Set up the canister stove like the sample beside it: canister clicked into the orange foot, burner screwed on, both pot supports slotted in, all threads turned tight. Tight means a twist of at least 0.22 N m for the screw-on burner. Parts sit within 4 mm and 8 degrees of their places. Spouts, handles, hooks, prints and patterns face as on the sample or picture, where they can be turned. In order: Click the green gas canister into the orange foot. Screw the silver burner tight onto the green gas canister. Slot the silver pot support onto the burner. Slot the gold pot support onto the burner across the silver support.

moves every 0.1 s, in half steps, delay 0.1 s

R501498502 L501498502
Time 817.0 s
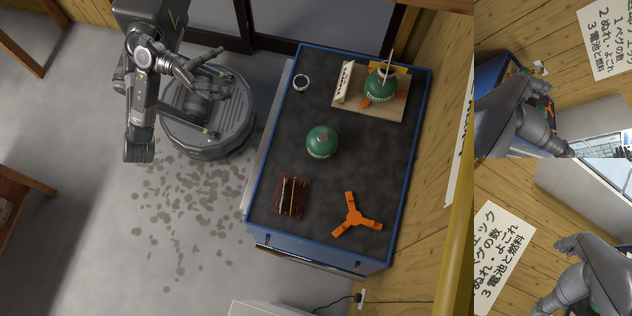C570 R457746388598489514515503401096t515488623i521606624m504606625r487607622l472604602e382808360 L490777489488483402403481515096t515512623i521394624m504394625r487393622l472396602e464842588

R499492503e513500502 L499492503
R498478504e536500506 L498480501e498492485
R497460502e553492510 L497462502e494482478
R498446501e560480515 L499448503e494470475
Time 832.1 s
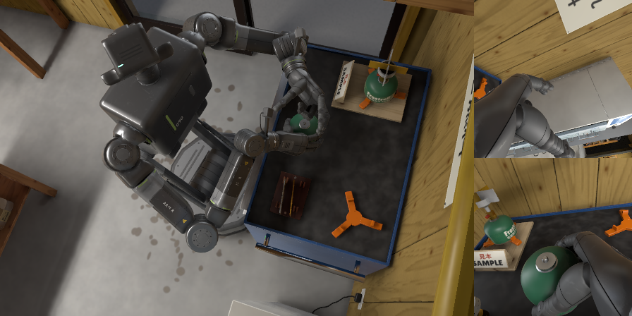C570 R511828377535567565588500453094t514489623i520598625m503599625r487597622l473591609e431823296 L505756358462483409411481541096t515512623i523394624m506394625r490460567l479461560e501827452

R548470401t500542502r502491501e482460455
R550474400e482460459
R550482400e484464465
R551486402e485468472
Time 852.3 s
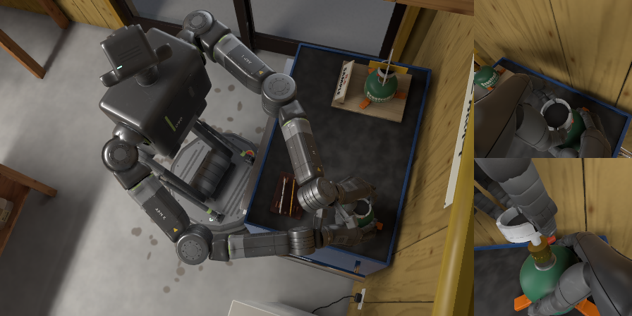C570 R547840312537564568589498454094t520490623i522599625m504599625r488598622l473593608e429813287 L546811312520595475422500437047t515484624i524422625m506422625r490457556l478458551e492775383

L499508503498504501500
L501504502498512501500
L500502504501522502500
L500502504501528502500
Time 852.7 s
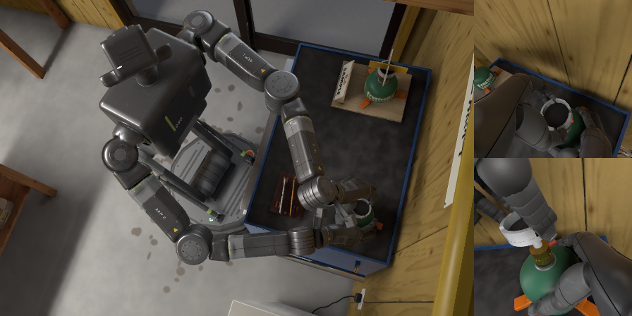C570 R547840312537564567589498454094t520490623i522599625m504600625r488598622l473593608e429813287 L546812312519595473419499441047t515484624i524422625m506421625r490457556l478458551e494775385

L502500503500530500500
L502500503498532501500
L502500503498530501500e530496538
L502502503500528500500
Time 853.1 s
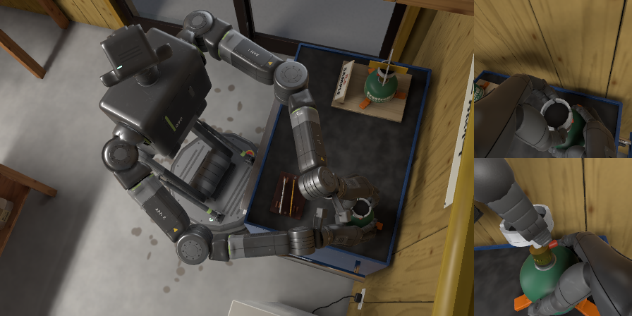C570 R547840312537564567589498454094t520490623i522599625m504600625r488598622l473593608e429813287 L546812313513595470409499459047t515484624i524422625m506422625r490457556l478458551e500777393

L501500502500520500500
hold
R498516501
hold
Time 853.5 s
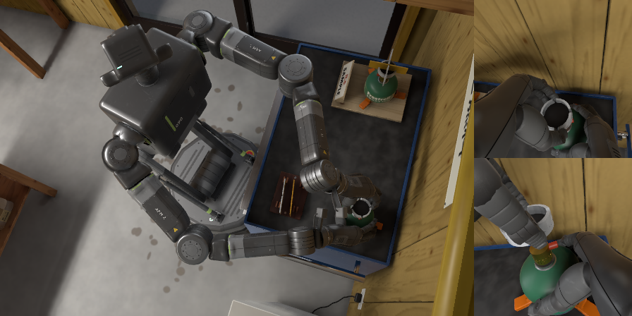C570 R547840312537564567589498454094t520490623i522599625m504599625r488598622l473593608e429813287 L547812313510595469405499469047t515484624i524422625m506422625r490457556l478458551e503776397

hold
Lt500491499i499505499m500505499
Lt501500500i500500501m500501500
L499498503498504501500t500501500i500499500m500499500
L499498503497510502500t500501500i500498500m500498500
L502500503495518503500t500502500i500498500m500498500
L502500503492524502500t500503500i500498500m500498500
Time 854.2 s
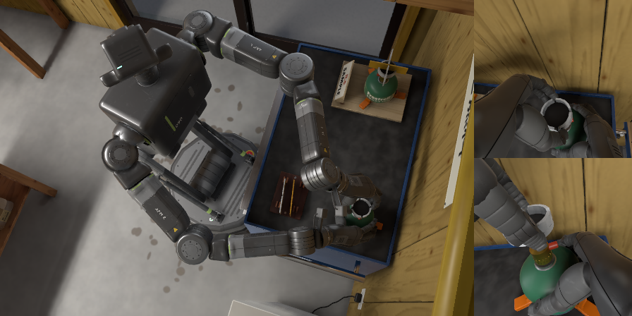C570 R547840312537564567589498454094t520490623i522599625m504599625r488597622l473593608e429813287 L546812313507594468404498473052t515486624i524419626m506419625r490457556l478458551e504776399

L505500504490530503500t500508500i500492500m500492500r500502504l501502502
L505498504489534504500t500509500i500492500m500492500l500501503
L505498504489538504500r500502507l501502505
L503498505489538504500
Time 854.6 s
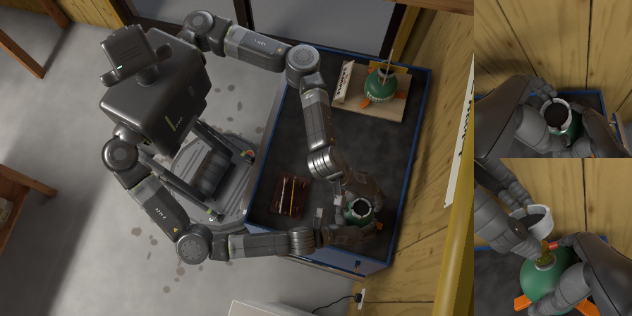C570 R547840312537564567589498454094t520490623i522599625m504599625r488597622l473593608e429813287 L547813312498592461400495494068t515494624i524411626m506411625r490459559l478459554e508779406

L503500505489538504500r500500504l500500502e518514541
L504498502489538504500r500500502l500500502
L503498501488538503500r500500502
L504500502489536504500l500500502
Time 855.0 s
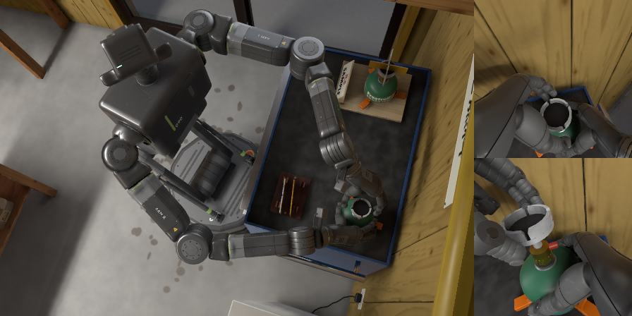C570 R547840312537564567589498454094t520490623i522599625m504599625r488597622l473593608e429813287 L547812313485589457402493520071t515496624i524411626m506411625r490459564l478460557e512782414

L505500504489536504500r500500501
L504500502489536504500l501500501
L504500502489538504500
L503498501487538506500
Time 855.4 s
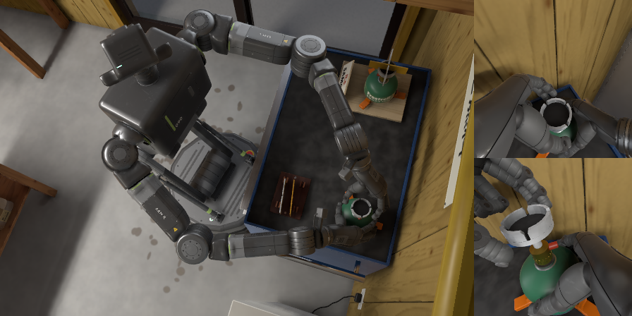C570 R547840312537564567589498454094t520490623i522599625m504599625r488597622l473593608e429813287 L547813313471585456410493544071t515496624i524411626m506411625r490459566l479460559e513786418

L504498500486538504500l500501501
L504500500488536503500
L504500500488536503500
L503500501489538504500
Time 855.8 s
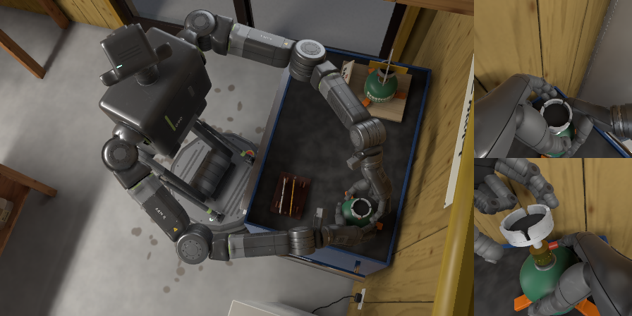C570 R547840312537564567589498454094t520490623i522599625m504599625r488597622l473593608e429813287 L547813313458580458424495565071t515496624i524411626m506411625r490459566l479461560e512789417

L503500501490536503500
L503500501490534503500
L502498499491528501500
L500498500494522501500
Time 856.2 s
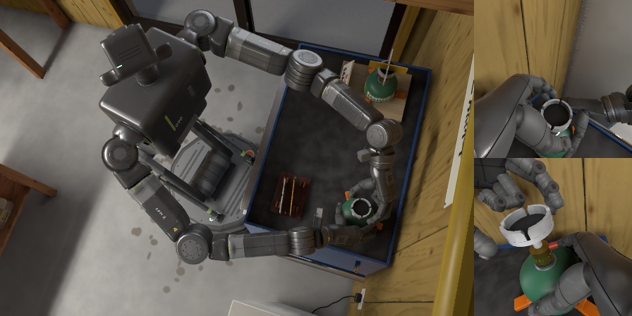C570 R547840312537564567589498454094t520490623i522599625m504599625r488597622l473593608e429813287 L547813313446576464442498581071t515496624i524411626m506411625r490459566l479461560e509789409

L498498501496512500500
hold
hold
hold
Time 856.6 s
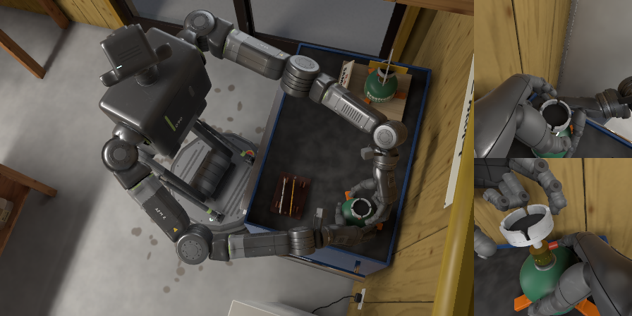C570 R547840312537564567589498454094t520490623i522599625m504599625r488597622l473593608e429813287 L547812313444575466448500586071t515496624i524411626m506411625r490459566l479461560e506785403

hold
L501498502t500493500i499504500m500506500
L501496502t500487500i499510500m500511500
Lt500487500i500510500m500512500
Lt500489500i500510500m500512500
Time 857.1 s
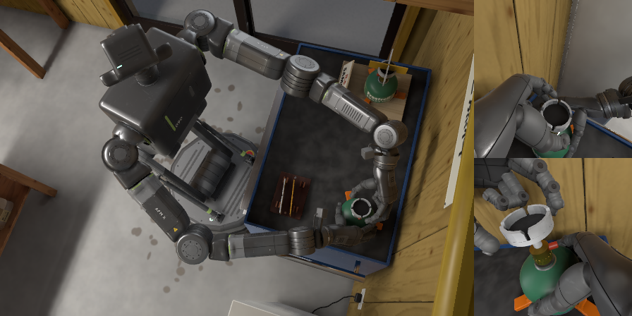C570 R547840312537564567589498454094t520490623i522599625m504599625r488597622l473593608e429813287 L548812313444575466448500585059t515490624i524415626m506416625r490459566l479461560e506785403

Rt494545501i500474502m500487500r500494501 Lt500502500i500508500m500501500
Lt500496500i500502500m500503499l500500499
L499502503502490499500t500488498i499503499m500506498r500500497l501500497
L499506505502478499500t501482497i499506498m500508497
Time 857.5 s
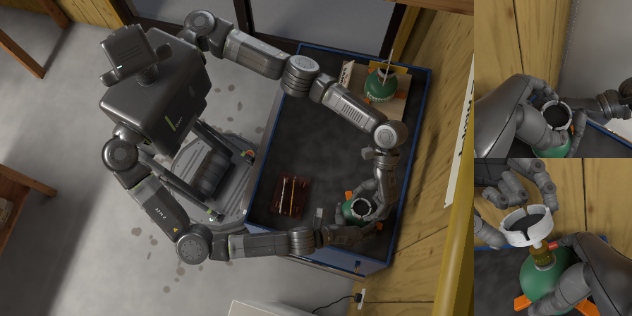C570 R547840312537564568588498453094t520490623i523599625m504599625r488598622l473593608e429813287 L548812312444575466448500585049t515486624i524421626m506421626r490459566l478461559e506785402

L500506507500468500500i499506499m500507498r500500497l501499497e531542579
L500504507500464500500t501482497i499508499m500510498r500500497l501499497
L497504507500462500500i499509499
L497504507500460500500r500500497l500500498
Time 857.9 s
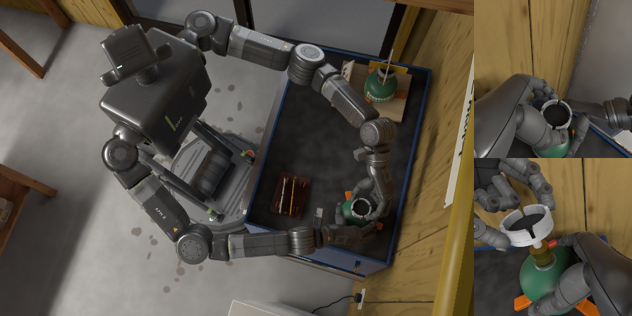C570 R547840312537564567588498453094t520490623i523599625m505600625r488598622l473593608e429813287 L547812313453576455431500573047t516484624i524421625m506422625r490460561l479460555e511791415

L497504507500460500500l500500498
L496504505501460502500t499483497r500499497l500500498
L496504505501462502500
L496504505500462500500r500499498l500499498
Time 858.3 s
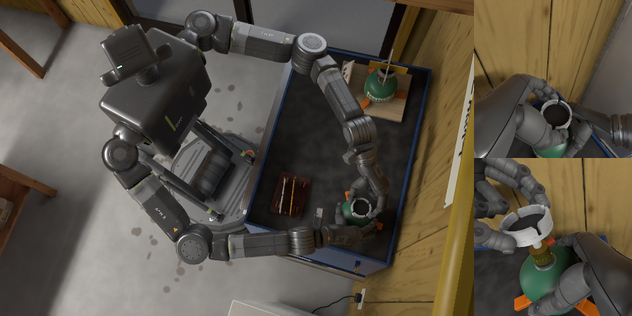C570 R547840312537564567588498453094t520490623i523599625m505600625r488598622l473593608e429813287 L547812313466576444415500552047t516484624i524421625m506422625r490459558l479460553e514792424

L498504504500462500500
L498504504500460500500
L497504502503460501500r499499499l500499499e499494494
L495504503503460501500
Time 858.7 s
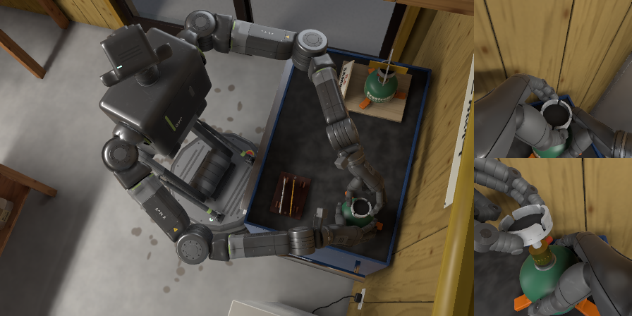C570 R547840312537564567588498453094t520490623i523599625m505600625r488598622l473593608e429813287 L547812313481575437404500529047t516484624i524421625m507422625r490458557l479459551e514792427

L497504502503460501500
L497506502500460500500
L497506502500460500500
L496504500500460500500e492496463
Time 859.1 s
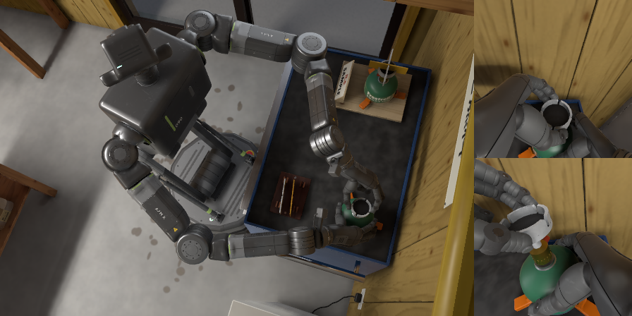C570 R547840312537564567588498453094t520490623i523599625m505600625r488598622l473593608e429813287 L547812313498575434400500503047t516484624i524421625m507422625r490458556l478458551e514791424

L496504500503460501500
L496504500503460501500
L497504502503460501500
L497504502500458500500
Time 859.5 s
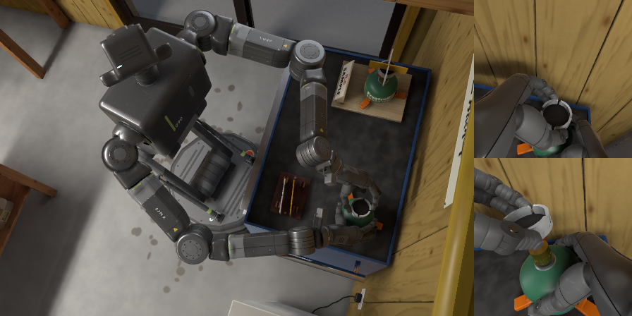C570 R547840312537564567588498453094t520490623i523599625m505600625r488598622l473593608e429813287 L546812313515575436403500478047t516484624i524421625m507422625r490458556l478458551e512791417

L496504500500458500500
Rt495545501i498474502 L497504499501460502500
L497504499503464501500e477490451
L498504501503470501500
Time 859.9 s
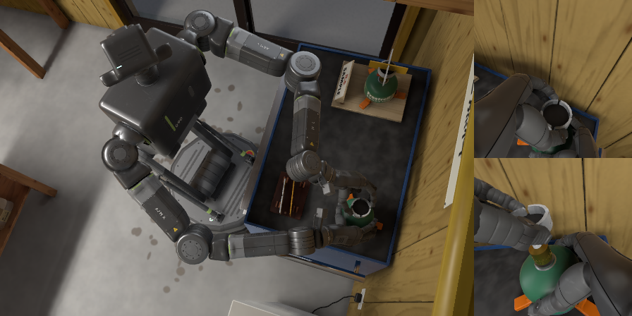C570 R547840312537564567588498453094t520490623i522599625m505600625r488598622l473593608e429813287 L546812313531575442412500453047t516484624i524422625m507422625r490458556l478458551e509790408

L499504503503490501500
L502504503501512502500
L506504506501530502500
L506504506501536502500
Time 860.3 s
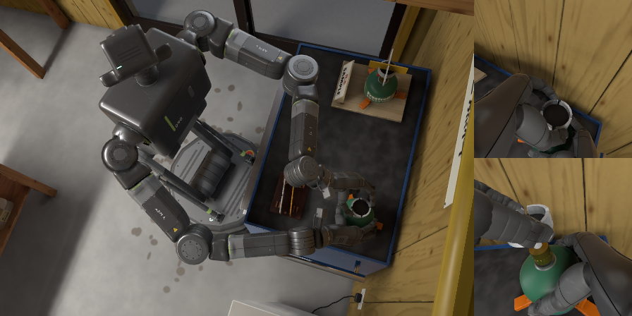C570 R547840312537564567589498454094t520490623i522599625m504600625r488598622l473593608e429813287 L546812313533575443413500451047t516484624i524422625m506422625r490458556l478458551e507789405

L506504506500538500500
L505504504500540500500e520502553
L507504503501540502500
L507504503501540502500
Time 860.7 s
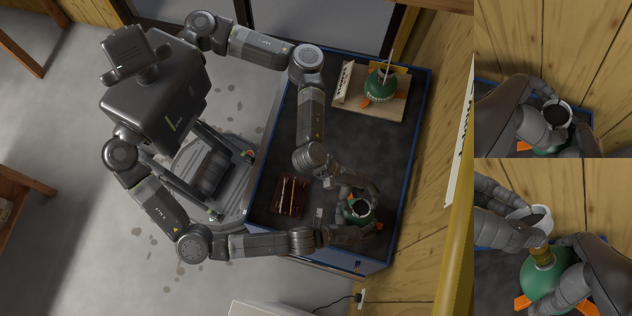C570 R547840312537564567589498454094t520490623i522599625m504600625r488598622l473593608e429813287 L546812313517575436403501475047t516484624i524421625m507422625r490458556l478458551e511791414

L505504504501536502500
L505502504500532500500
hold
L502502503500508500500
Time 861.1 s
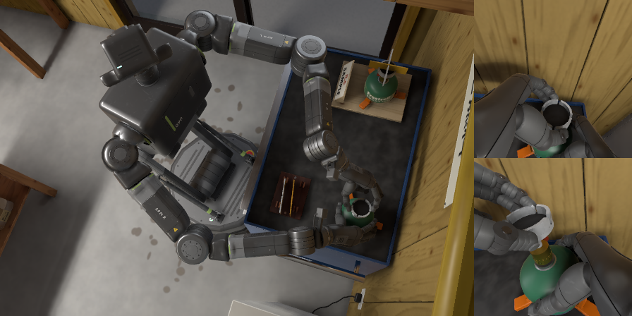C570 R547840312537564567589498454094t520490623i522599625m504600625r488598622l473593608e429813287 L547812313502575434400500497047t516484624i524421625m507422625r490458556l478458551e513791421

hold
hold
L501502502503500501500t499487498i499507499m500508498r500499500
Lt500496500i500502500m500503500
L501500502503504501500t500501500i500499500m500499500r500501500
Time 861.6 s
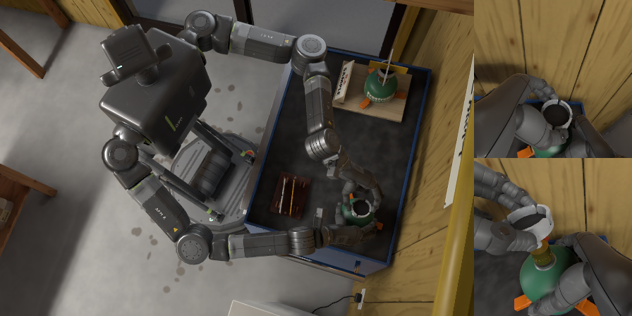C570 R547840312537564567589498454094t520490623i522599625m504600625r488598622l473593608e429813287 L547812313501575434400500499047t516484624i524421625m507422625r490458556l478458551e513791422

L502500503500508500500t500501500i500499500m500499500r500501500
L504500502500516500500t500502500i500498500m500498500
L504500502500522500500t499502500i500498500m500498500
L505500501501530502500t499506500i500495500m500494500r500500501l500501501
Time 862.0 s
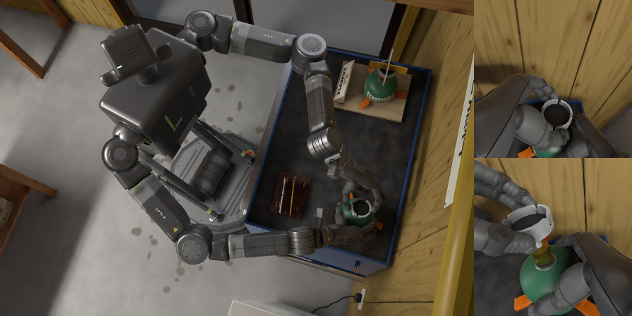C570 R547840312537564567589498454094t520490623i522599625m504600625r488598622l473593608e429813287 L547813313498576435400500504052t517486624i524419625m507420625r490458556l478458550e514791423

L504500500501534502500t499509500i500492500m500491500r500502503l500501503
L504498500498534501500t499508500r500501506l501502506e504494514
L505498501498534501500r500501504
L505496501500534500500l500500502
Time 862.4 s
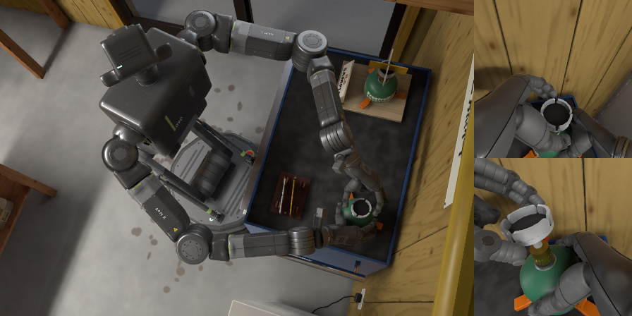C570 R547840312537564567589498454094t520490623i522599625m504600625r488598622l473593608e429813287 L547813313483576437403499525068t516494624i524412625m507411625r490460559l478460554e514791426

L504498500500534500500r500500502l500500502
L502498499500534500500l501501503
L502498499500532500500r500500502
L503498501500526500500r500500502l500500502
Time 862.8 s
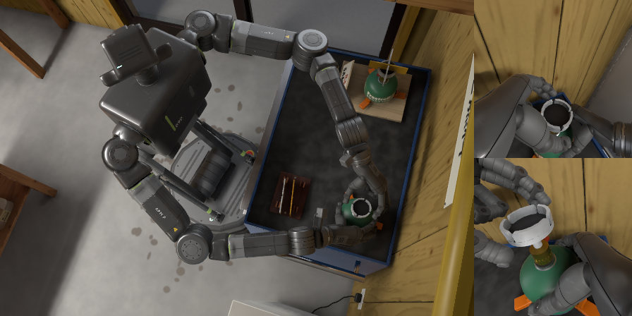C570 R547840312537564567589498454094t520490623i522599625m504600625r488598622l473593608e429813287 L547813313469576442411499546071t515496624i524411625m507410625r490460563l479461558e514791426

L503498501500520500500r500500502
L500498500500512500500r500500502
L500498500
hold
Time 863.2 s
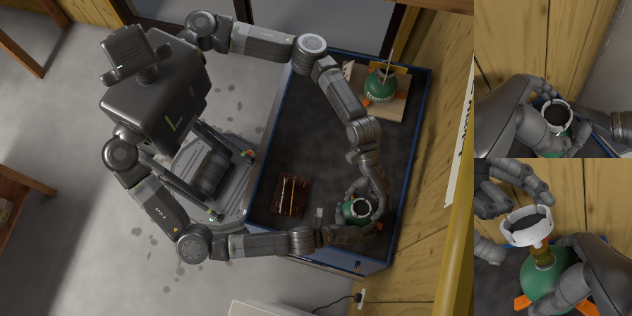C570 R547840312537564567589498454094t520490623i522599625m504600625r488598622l473593608e429813287 L547813313461576447419499559071t515496624i524411625m507410625r490460565l478461560e514792423

hold
hold
Lt500494500i499506500m500506500
L498496501t500488500i499511500m500511500
Lt500488500i500512500m500512500
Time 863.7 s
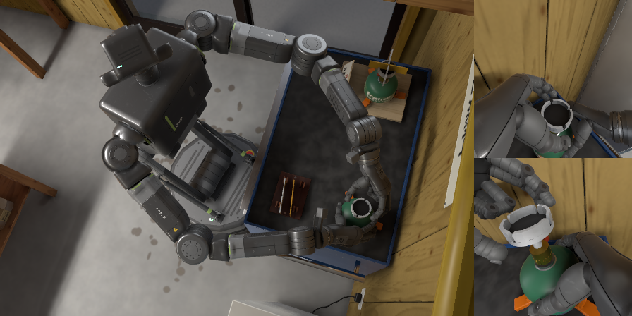C570 R547840312537564567589498454094t520490623i522599625m504600625r488598622l473593608e429813287 L547813313461576447419499559064t515493624i524414625m507414625r490460566l478461560e514792423

Lt500489500i500512500m500512500
Lt500495500i500499500m499500500
L499498503498498501500i499502500m500502499r500500499l501500499
L498502504497488499500t500489498i499505499m500505498r500500497l501500497
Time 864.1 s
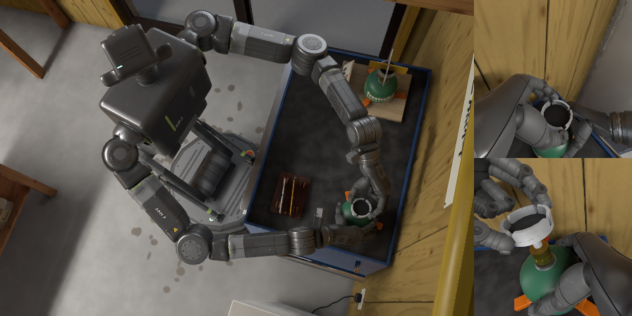C570 R547840312537564567589498454094t520490623i522599625m504600625r488598622l473593608e429813287 L547812313461576447419499559050t515486625i524420626m506420626r490460566l478461560e514791423

L495504503497478499500t501484498i499510499m500509498
L493504504499468498500r500500497l501500497
L495504503500462500500t501484498i499511499m499511498r500500497l501500497e505486516
L494504501500460500500
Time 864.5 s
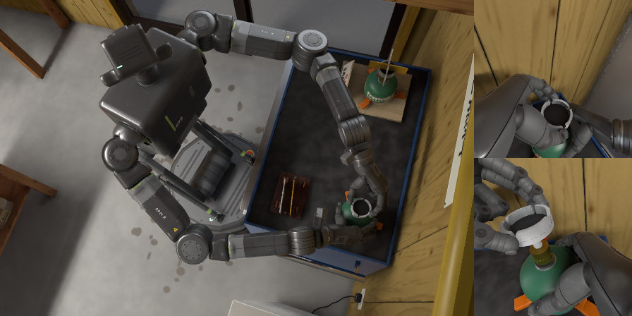C570 R547840312537564567589498454094t520490623i522599625m504600625r488598622l473593608e429813287 L547813313471575441411500545048t516484624i524421626m506421625r490460562l479461556e514791426

L494502501501460502500t500484497i499511498m500510498r500500497l500500498
L492502502501458502500l500500498
L494504501501458502500r500499497l500499498
L493504500500460500500
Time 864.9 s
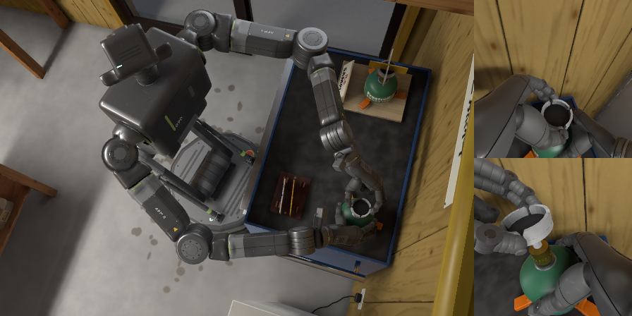C570 R547840312537564567589498454094t520490623i522599625m504600625r488598622l473593608e429813287 L547812313487575435402500519048t516485624i524422625m507422625r490460559l479461553e515790427

L493502500502460499500
L493502500502460499500r500499499l500499499
L493502500501458502500e491492461
L493502500501458502500
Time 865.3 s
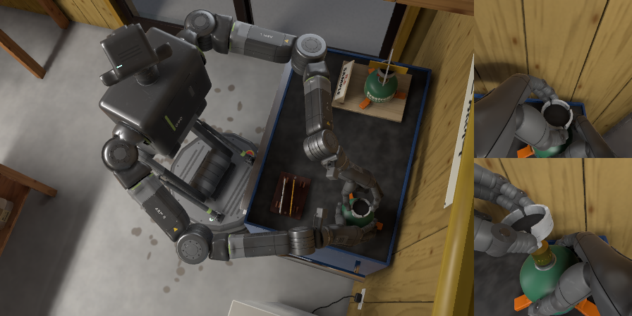C570 R547840312537564567589498454094t520490623i522599625m504600625r488598622l473593608e429813287 L547813313505575434400500492048t516485624i524422625m507422625r490459557l479459552e513790422

L495502499501458502500r499499499l500499499
L495502499500458500500
L495502499500458500500
L495502499500460500500
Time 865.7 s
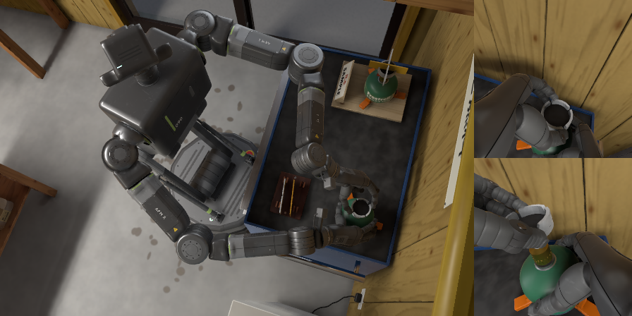C570 R547840312537564567589498454094t520490623i522599625m504600625r488598622l473593608e429813287 L546813313523574437406500465048t516485624i524422625m507422625r490458556l478458551e511789413

L495502499501460502500
L495502499501462502500
L495502499503470501500e476490452
L497502499502492499500
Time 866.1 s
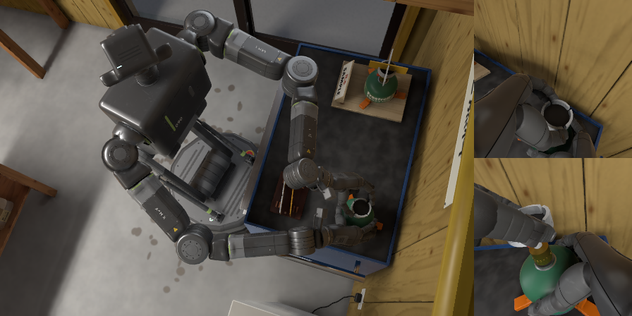C570 R547840312537564567589498454094t520490623i522599625m504600625r488598622l473593608e429813287 L546813313538575445418499442048t516485624i524422625m507422625r490458556l478458551e506789403

L499502503500514500500
L503502505501530502500
L505502504501536502500
L505502504501540502500
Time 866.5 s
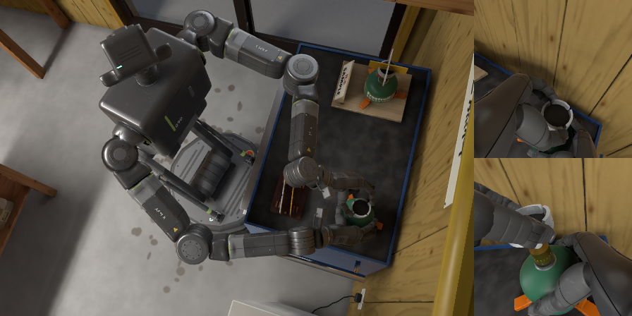C570 R547840312537564567589498454094t520490623i522599625m504600625r488598622l473593608e429813287 L546813313534575443414500450048t516485624i524422625m507422625r490458556l478458551e507788404

L503502505500540500500e523502554
L502502503500542500500
L504502502500540500500
L501502502501538502500
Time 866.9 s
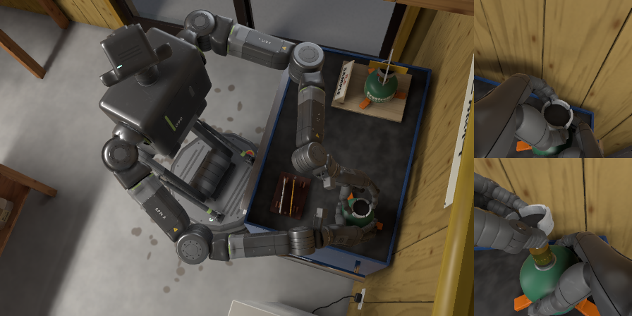C570 R547840312537564567589498454094t520490623i522599625m504600625r488598622l473593608e429813287 L547813313518575436404500473048t516485624i524422625m507422625r490458556l478458551e511789414

L501500502501532502500
L501500502500522500500t498483497r500499499
Rt496546501i500474502r500495500
hold
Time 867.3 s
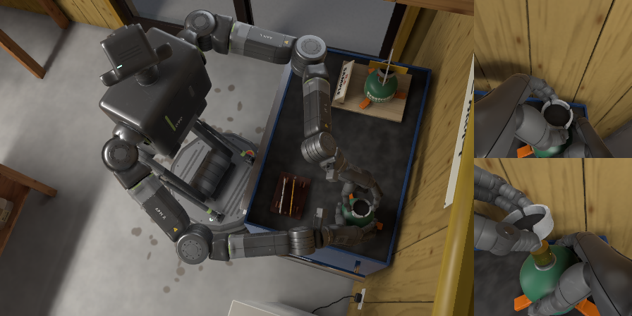C570 R547840312537564567589498454094t520490623i522599625m504600625r488598622l473593608e429813287 L547813313506575434400500491048t516485624i524422625m507422625r490457556l478458551e513789420

hold
Rr500494501 Lt499491499i500505499m500504499
Lt501500500i500501500m500501500
L498500501t500501500i500499500m500499500
L498498501t500502500i500499500m500499500
L500498500503508501500t499502500i500498500m500498500
L502496499505516501500t500503500i500498500m500498500
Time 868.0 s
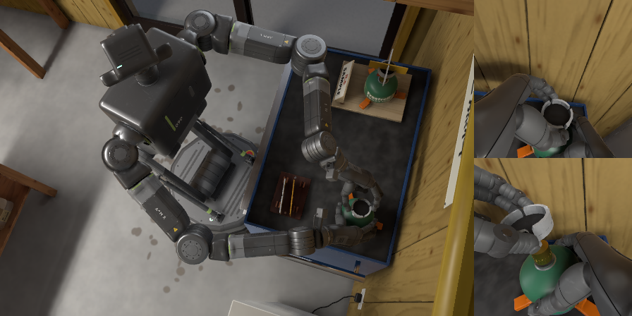C570 R547840312537564567589498454094t521490623i523600625m505600625r488598622l473593608e429813287 L547813313505575434400500492052t516487624i524419625m507419625r490457556l478458551e513790421

L504496500505524501500t499508500i499492500m500492500r500501504l500501503
L501494502505528501500t499508500i500492500m500491500r500501503
L491486508504520500500i500494500m500494500r500502506l501502506
L480476505r500501504l500501503e503484510
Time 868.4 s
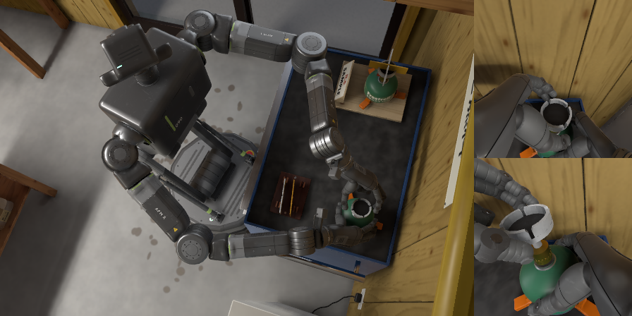C570 R547840312537564568589498454094t521490623i523599625m505600625r488598622l473593608e429813287 L546812313495578437400499508068t515494624i524411625m507411625r490458559l478459554e514789423

L472480480l500500503e497482483
L471490452r500500502l500500502
L452496447r500500502
L435496466m500506500r500500502
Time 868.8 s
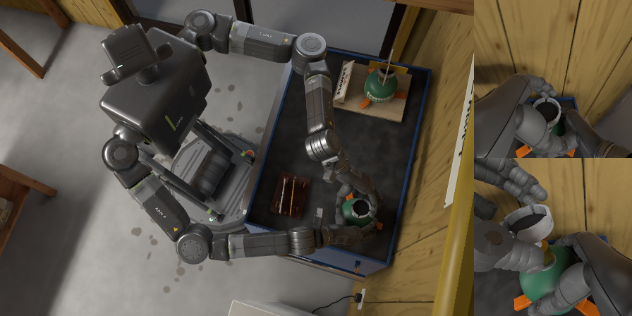C570 R547840312537564567589498454094t521490623i523599625m505600625r488598622l473593608e429813287 L542810308494578438400499509073t515496624i524410625m506405625r490459563l478460558e513786420

L429496506m500508500r500500502l501500501
L441498542m499509499
L470500567m499504499e516500558
L505500574l500501501
